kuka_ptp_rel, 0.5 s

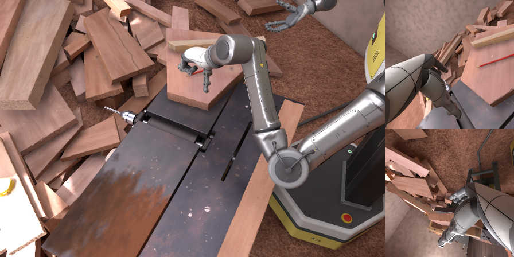R joints 4 93 -55 114 -93 -24 -9, 481 -389 846, 91 35 21, 16 18 -97, 104, tips 9 -10 133, 25 113 135, 7 113 135, -11 113 131. L joints 35 42 -19 122 41 -86 24, 654 233 963, 18 0 -98, -90 41 -16, 73, tips 9 10 133, 16 -111 135, 7 -47 80, -11 -43 71. Torso joints 663. Camera 416 952 1678, 19 -58 -79, -95 -32 0

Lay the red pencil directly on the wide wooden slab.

END
